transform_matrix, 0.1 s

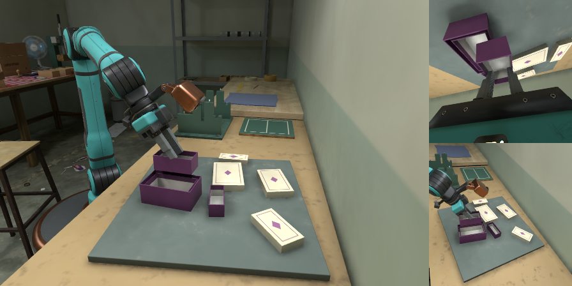R 523 -430 132, 54 -8 -83, 16 99 1, 29. Camera 698 -1070 421, -10 92 -37, 99 11 0
matrix: -0.823 0.163 0.544 0.523 0.140 0.987 -0.083 -0.430 -0.550 0.008 -0.835 0.132; gripper: 0.029

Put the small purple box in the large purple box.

matrix: -0.822 0.180 0.541 0.518 0.151 0.984 -0.099 -0.471 -0.550 0.000 -0.835 0.129; gripper: 0.034
